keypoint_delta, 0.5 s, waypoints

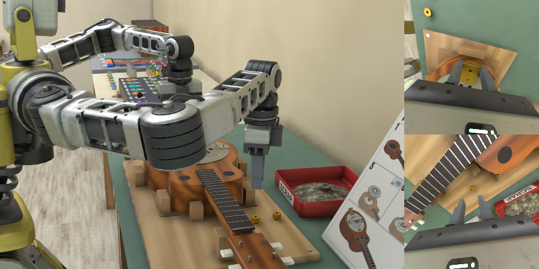R 112 389 897, 0 100 0, 22 0 98, 30. L -58 384 1254, 0 100 0, 97 0 25, 39. Base. Camera 485, 0 31 95, 100 0 0

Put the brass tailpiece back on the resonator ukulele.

R500500500 L500512500491499497510499502 B500500500
